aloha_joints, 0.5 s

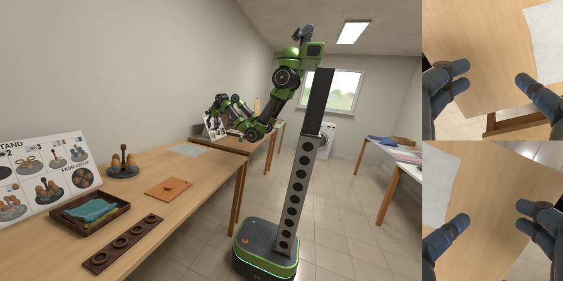R joints -11 14 117 10 -91 169, 549 -112 1082, 0 0 -100, -90 -44 0, 49, tips 0 -34 146, 12 33 147, -12 33 147. L joints -11 14 116 9 -91 169, 550 113 1082, 0 0 -100, 91 -42 0, 49, tips 0 34 146, 12 -32 147, -12 -32 147. Torso joints 728. Base. Camera -61 1470 1381, 39 -88 -26, -90 -43 11
[-0.192, 0.238, 2.033, 0.154, -1.587, 2.958, 0.39, 0.000, 0.034, 0.146, 0.012, -0.032, 0.147, -0.012, -0.032, 0.147, -0.189, 0.236, 2.037, 0.173, -1.589, 2.941, 0.39, 0.000, -0.034, 0.146, 0.012, 0.033, 0.147, -0.012, 0.033, 0.147, 0.728, 0.000, 0.000, 0.000]

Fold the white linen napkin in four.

[-0.164, 0.366, 1.824, 0.164, -1.505, 2.937, 0.39, 0.000, 0.033, 0.146, 0.012, -0.032, 0.147, -0.012, -0.032, 0.147, -0.172, 0.364, 1.830, 0.167, -1.500, 2.935, 0.39, 0.000, -0.034, 0.146, 0.012, 0.032, 0.147, -0.012, 0.033, 0.147, 0.728, 0.000, 0.000, 0.000]
